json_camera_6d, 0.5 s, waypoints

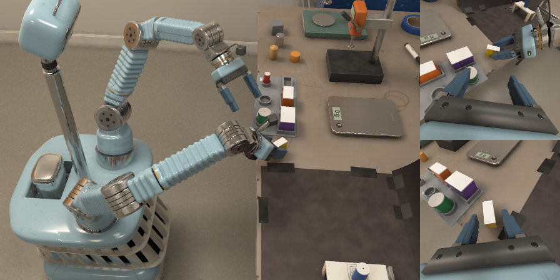R 190 21 1371, 60 11 79, 61 58 -54, 52. L 108 -119 1406, 51 86 6, -75 48 -46, 84. Camera 1052, 0 -68 -73
{"right": {"position": [0.190, 0.021, 1.371], "rotation": [0.519, -0.809, -0.276, 0.610, 0.577, -0.544], "gripper": 0.052}, "left": {"position": [0.108, -0.119, 1.406], "rotation": [0.419, -0.191, -0.888, -0.751, 0.476, -0.457], "gripper": 0.084}}

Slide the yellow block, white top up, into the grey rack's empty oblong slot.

{"right": {"position": [0.093, 0.064, 1.261], "rotation": [0.592, -0.730, -0.343, 0.447, 0.651, -0.614], "gripper": 0.053}, "left": {"position": [0.168, -0.054, 1.367], "rotation": [0.409, -0.140, -0.902, -0.784, 0.451, -0.426], "gripper": 0.084}}
